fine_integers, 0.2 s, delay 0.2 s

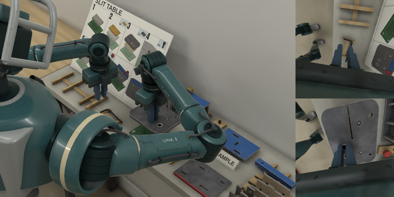R 465 -133 108, 0 0 -100, 97 -23 0, 8. L 489 89 92, 3 8 -100, 93 -38 0, 14. Base. Camera -498 -694 1070, 67 40 -62, 52 -86 0
46515,-13322,10815,24612,19502,53,804,48947,8850,9196,-25650,-17285,-1081,1393,0,0,0

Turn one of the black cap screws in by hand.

46515,-13325,10714,24850,19202,160,2203,48968,8865,9175,-25651,-17286,-1074,1392,-12,7,-1
